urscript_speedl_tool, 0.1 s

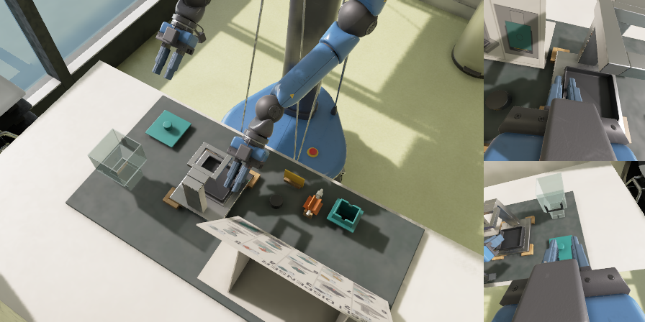R -217 875 795, -43 58 -70, -85 0 52, 28. L -29 1011 520, -44 56 -70, -85 0 53, 14. Base. Camera 1806, 0 86 51, 100 0 0

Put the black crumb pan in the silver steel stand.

speedl(in_tool([0.000, 0.000, 0.000, 0.00, 0.00, 0.00]), a=5) # right
rq_move(180) # right
speedl(in_tool([0.000, 0.000, 0.000, 0.00, 0.00, 0.00]), a=5) # left
rq_move(217) # left
set_base([0.000, 0.000, 0.00])
